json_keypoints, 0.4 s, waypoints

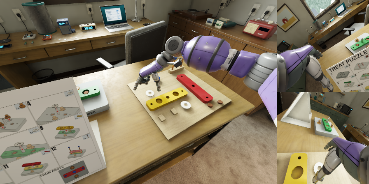R 520 -260 50, -15 9 -99, 51 86 0, 71, tips 15 -11 123, 15 105 124, 6 44 74, -10 40 66. L 453 398 348, 0 0 -100, -100 0 0, 96, tips 15 12 123, 21 -106 124, 4 -106 125, -13 -107 122. Base. Head -27 45. Camera 179 -37 439, 62 -32 -71, -46 -89 0
{"right": {"points": [537.2, -270.8, 168.2, 496.6, -299.4, 49.9, 542.6, -221.0, 50.1], "thumb": [15.1, -11.5, 123.0], "index": [15.0, 105.3, 123.6], "middle": [6.3, 43.6, 74.1], "ring": [-9.8, 40.2, 66.2]}, "left": {"points": [452.8, 397.9, 467.5, 394.7, 397.8, 347.6, 510.7, 397.8, 347.5], "thumb": [15.1, 12.0, 123.1], "index": [21.1, -105.7, 124.2], "middle": [4.0, -106.2, 125.3], "ring": [-12.5, -106.9, 121.6]}, "base": [0.0, 0.0, 0.000], "head": [-0.477, 0.793]}

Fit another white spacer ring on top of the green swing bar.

{"right": {"points": [537.4, -272.2, 168.2, 502.3, -291.9, 49.8, 537.7, -231.3, 50.1], "thumb": [15.0, 3.7, 123.9], "index": [15.0, 88.4, 122.6], "middle": [6.3, 43.6, 74.2], "ring": [-9.8, 40.2, 66.3]}, "base": [-0.7, -0.2, 0.000], "head": [-0.486, 0.791]}
